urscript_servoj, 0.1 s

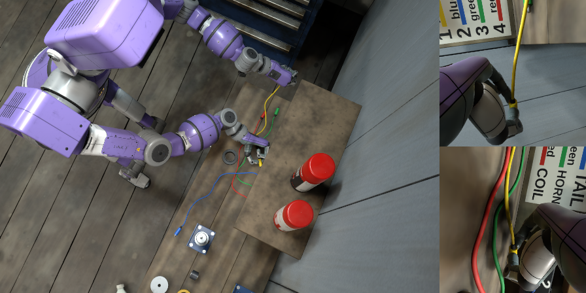R joints 65 -15 -77 42 -34 -65 31, 581 78 16, 53 -67 -52, 78 62 0, 1, tips 17 35 107, 18 57 108, 7 44 63, -10 42 57. L joints 29 45 -20 88 -21 -33 7, 546 454 48, 40 75 -52, -88 47 -2, 2, tips 17 -33 107, 19 -55 109, 6 -45 62, -11 -43 56. Torso joints 429. Base. Camera 538 -286 1320, -9 26 -96, 90 43 3
servoj([1.1409, -0.2630, -1.3477, 0.7296, -0.5931, -1.1374, 0.5446]) # right
rq_move(253) # right
set_thumb([0.017, 0.035, 0.107]) # right
set_index([0.018, 0.057, 0.108]) # right
set_middle([0.007, 0.044, 0.063]) # right
set_ring([-0.010, 0.042, 0.057]) # right
servoj([0.5074, 0.7804, -0.3477, 1.5338, -0.3671, -0.5847, 0.1194]) # left
rq_move(250) # left
set_thumb([0.017, -0.033, 0.107]) # left
set_index([0.019, -0.055, 0.109]) # left
set_middle([0.006, -0.045, 0.062]) # left
set_ring([-0.011, -0.043, 0.056]) # left
set_torso([0.429])
set_base([0.000, 0.000, 0.0000])

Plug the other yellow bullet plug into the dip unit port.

servoj([1.1718, -0.1833, -1.3953, 0.9068, -0.5043, -1.2158, 0.4863]) # right
rq_move(255) # right
set_thumb([0.020, 0.053, 0.095]) # right
set_index([0.022, 0.039, 0.096]) # right
set_middle([0.007, 0.045, 0.062]) # right
set_ring([-0.010, 0.042, 0.056]) # right
servoj([0.4869, 0.7869, -0.3743, 1.5923, -0.3629, -0.5331, 0.1140]) # left
rq_move(255) # left
set_thumb([0.018, -0.043, 0.101]) # left
set_index([0.021, -0.043, 0.101]) # left
set_base([0.000, 0.000, -0.0002])
